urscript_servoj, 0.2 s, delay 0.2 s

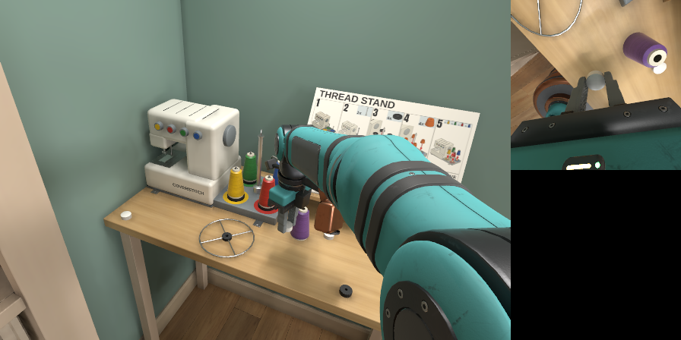R joints 62 -3 113 0 70 138, 317 -479 105, 0 0 -100, -34 -94 0, 29. Base. Camera 164 133 632, 32 -80 -51, -92 -39 4
servoj([1.0810, -0.0566, 1.9783, 0.0035, 1.2219, 2.4067])
rq_move(188)
set_base([0.000, 0.000, 0.0000])

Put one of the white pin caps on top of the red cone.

servoj([1.0594, 0.0579, 1.7194, 0.0001, 1.3595, 2.4147])
rq_move(255)
